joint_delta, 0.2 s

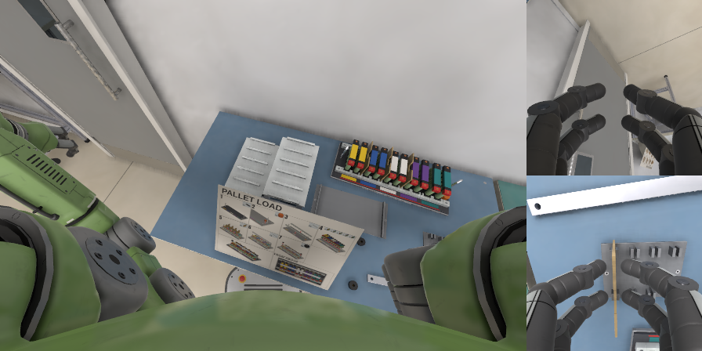R joints 83 24 21 58 134 129 -21, 149 -712 119, 1 0 -100, 31 95 0, 14, tips 18 -15 146, 18 15 147, -18 15 147, -18 -15 146. L joints 47 -11 71 87 112 161 14, 399 518 384, 38 32 -87, -65 76 0, 17, tips 18 16 146, 18 -17 147, -18 -17 146, -18 16 146. Torso joints 848. Base. Head 0 62. Camera 96 -1 825, 47 0 -88, 0 -100 0

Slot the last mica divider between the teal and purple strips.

R500501493499507489508499i500500500m500500500r500500500 L500500500500500500500501t500500500i500500500m500500500r500500500 B500500500 E501500
